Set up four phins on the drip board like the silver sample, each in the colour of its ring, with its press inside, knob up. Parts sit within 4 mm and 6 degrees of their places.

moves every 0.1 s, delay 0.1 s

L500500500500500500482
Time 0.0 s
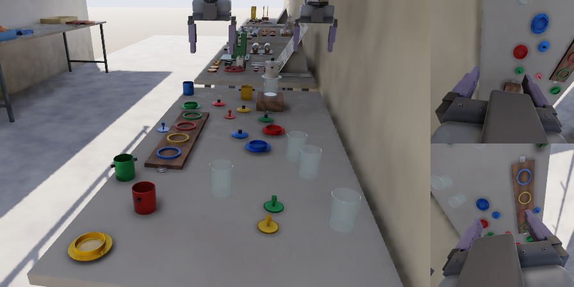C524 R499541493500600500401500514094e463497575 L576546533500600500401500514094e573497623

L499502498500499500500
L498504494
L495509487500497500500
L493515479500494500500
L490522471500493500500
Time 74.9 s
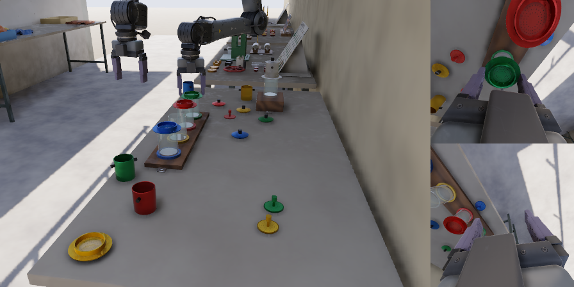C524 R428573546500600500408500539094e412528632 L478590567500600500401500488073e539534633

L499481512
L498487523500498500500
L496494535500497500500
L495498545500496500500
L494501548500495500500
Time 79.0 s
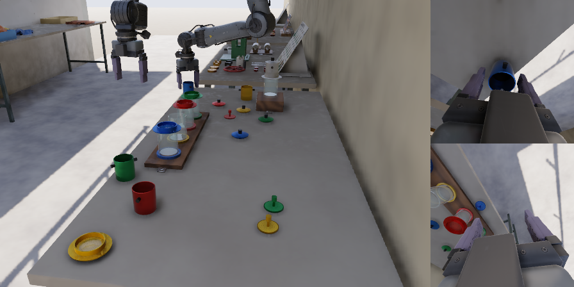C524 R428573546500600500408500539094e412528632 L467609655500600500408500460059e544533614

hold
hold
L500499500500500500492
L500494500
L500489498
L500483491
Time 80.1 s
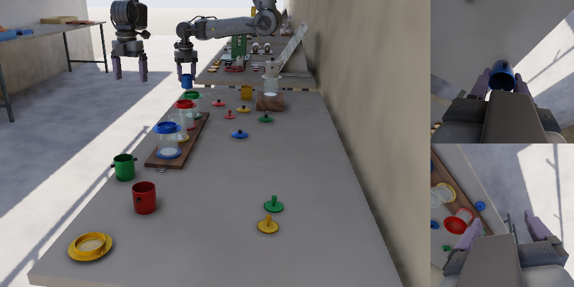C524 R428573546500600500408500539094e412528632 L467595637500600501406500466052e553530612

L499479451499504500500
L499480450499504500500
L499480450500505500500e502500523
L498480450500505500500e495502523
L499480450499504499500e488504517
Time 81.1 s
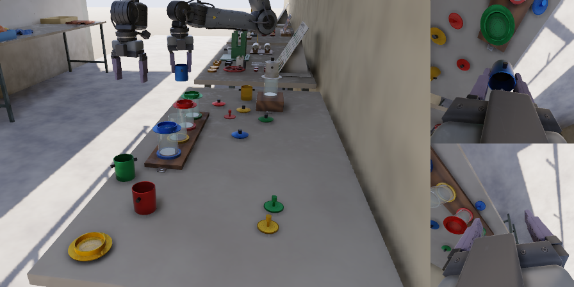C524 R428573546500600500408500539094e412528632 L467574581500600501401500483052e543533627

L498499447499505500500
L498500447499505500500
L498501446500505500500
L498501446500505500500
L499501446499505500500
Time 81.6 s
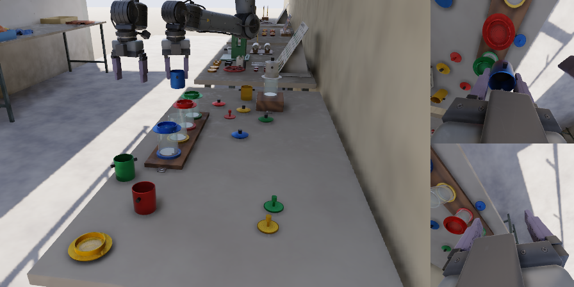C524 R428573546500600500408500539094e412528632 L467574555500600501400500492052e529536620

L499501446499505500500
L499502446499505500500
L498502446499505500500
L499503446499505500500
L499503446499504500500
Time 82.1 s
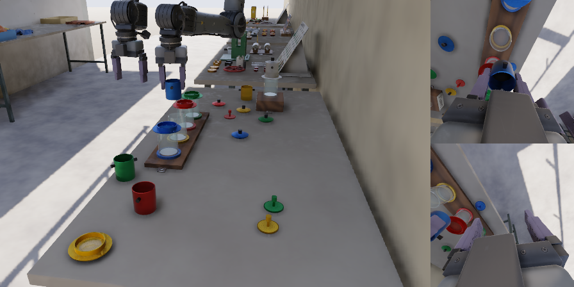C524 R428573546500600500408500539094e412528632 L467576522500600501400500503052e512532599

L499503446499505500500
L499503447499505500500
L499503451499504500500
L499503456499504500500
L500503464499503500500
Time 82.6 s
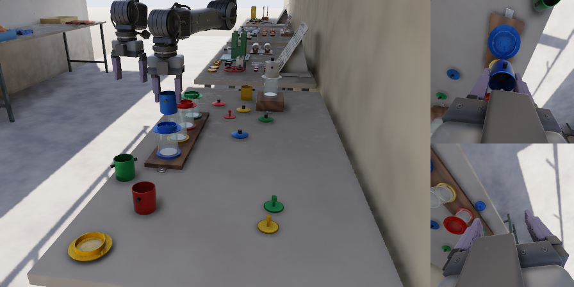C524 R428573546500600500408500539094e412528632 L466577497500600501401500511052e505523581

L500502472500502500500
L500502481500502500500
L500502488
L501502495
hold
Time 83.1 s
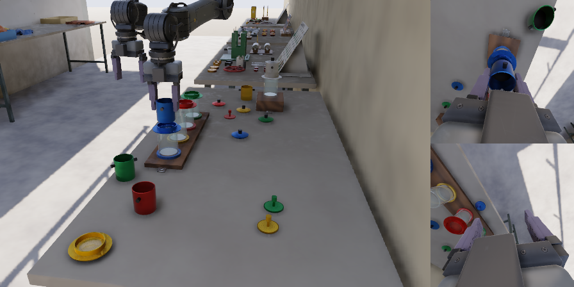C524 R428573546500600500408500539094e412528632 L466579485500600501401500515052e502513568

hold
hold
L500503500
L501507500500499500500
L501510500
L500512500
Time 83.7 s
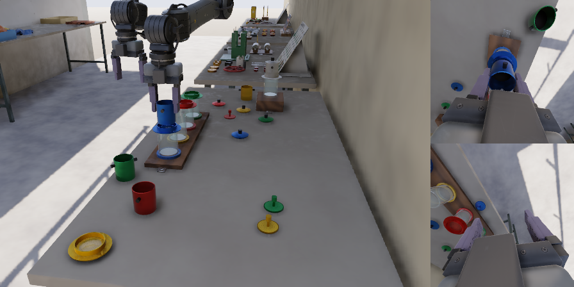C524 R428573546500600500408500539094e412528632 L467580485500600500401500514052e502513568

L500510499
L500506500
hold
hold
hold
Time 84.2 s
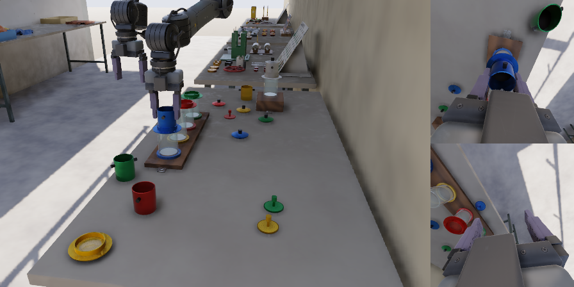C524 R428573546500600500408500539094e412528632 L467585485500600500401500514052e501512567

L500500500500500500516
hold
hold
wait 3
L500498500
L500494500
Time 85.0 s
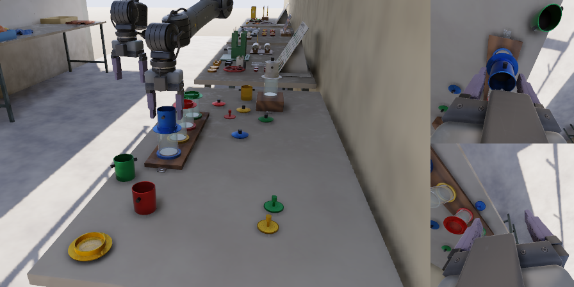C524 R428573546500600500408500539094e412528632 L467585485500600500401500514068e501512567

L500488500
L500482500
L500479500
L500480499
L499484499
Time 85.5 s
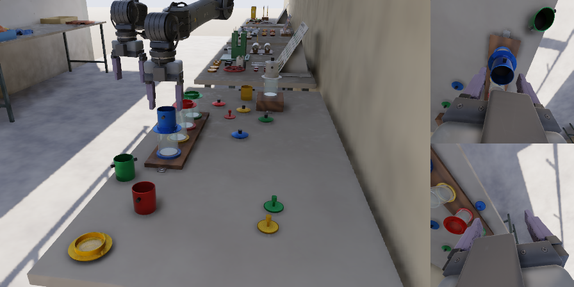C524 R428573546500600500408500539094e412528632 L467576485500600500401500514068e502514568

L499490499
L499495500500501500500
L500498500
hold
hold
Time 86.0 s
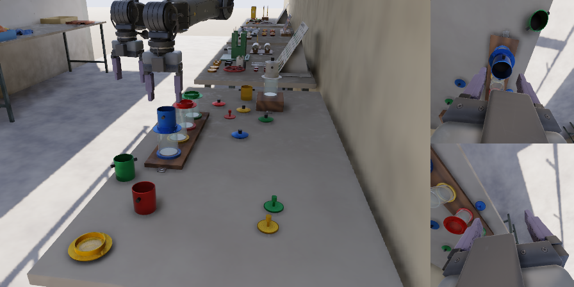C524 R428573546500600500408500539094e412528632 L466572485500600500401500514068e502513568

B502503496
B508509486
B516518473
B525526459
B532534447
B538539438
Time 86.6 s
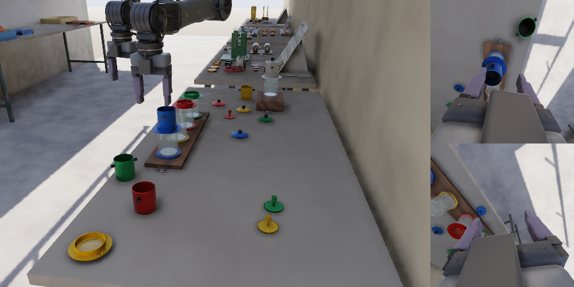C524 R423573540500600500412500547094e416528626 L455572475500600500403500524068e497513551

L500499499 B541543432
B544545428
B544544428
B542542431
B538539437
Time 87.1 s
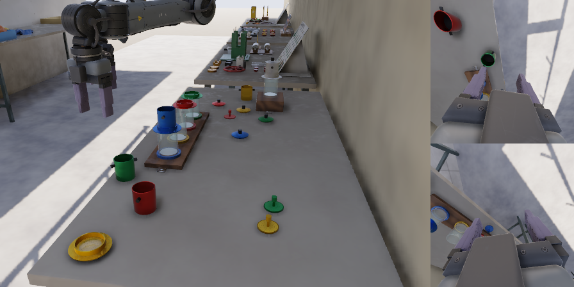C524 R405573525500600500428500569094e421528610 L419572454500600500413500549068e480513516

B533534445
B526527456
B517519470
B509510484
hold
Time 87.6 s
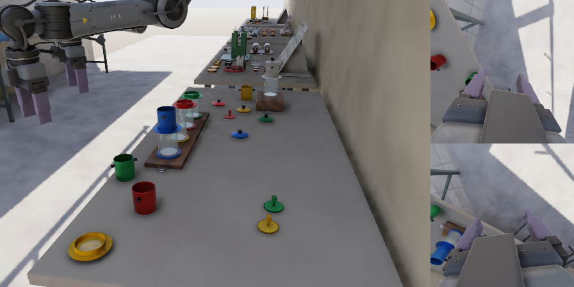C524 R392573518500600500440500580094e422528601 L394572446500600500422500563068e466513500

hold
hold
hold
hold
hold
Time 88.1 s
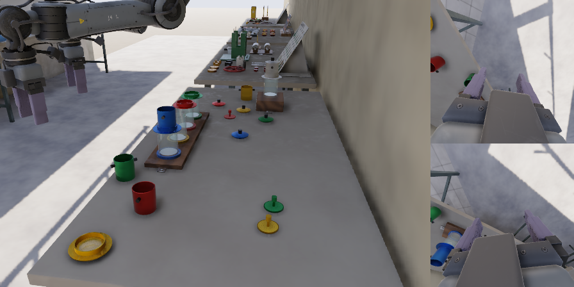C524 R392573519500600500440500580094e422528601 L393572446500600500422500563068e466513500

hold
R500502500 L500502500
R500508500e500508500 L500508500e500508500
R500516500e500517500 L500516500e500517500
R501522501e500522500 L501522501e500522500
R500526500e502521500 L500526500e500521500
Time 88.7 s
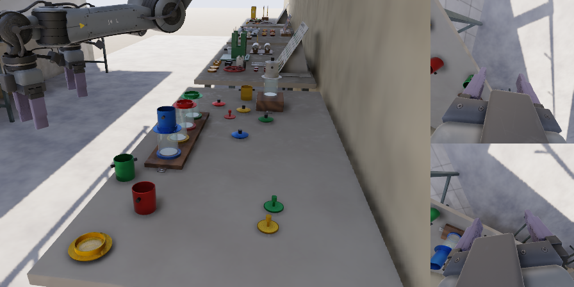C524 R392578519500600500441500580094e422534601 L394577446500600500422500563068e466519500

R500525500e502521500 L499525500e500520500
R501522500e501520500 L500521500e500520500
R500518500e500520500 L500518499e500520500
R500519500e500520500 L500519500e500520500
R500519500e499520500 L500519500e500520500
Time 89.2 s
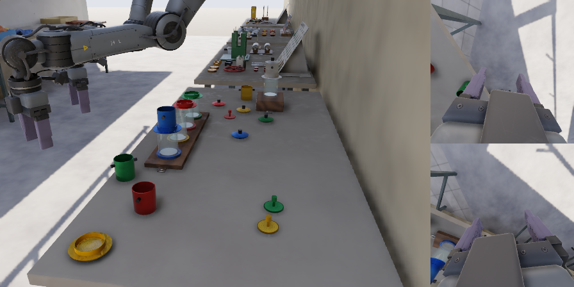C524 R392590519500600500440500580094e423543601 L394589446500600500422500563068e466528500

R500514500e498520500 L500515500e500520500
R500506500e497513500 Le500513500
hold
R499500499
hold
